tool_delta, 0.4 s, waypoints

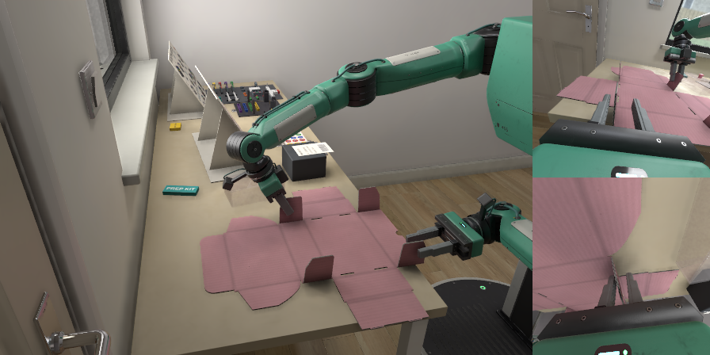R 39 583 900, 47 88 10, -21 1 98, 20. L 318 575 722, -97 13 -20, -21 0 98, 40. Base. Camera 625, -1 48 88, 100 3 0

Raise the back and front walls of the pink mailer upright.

L493502501500500500498 B500500500
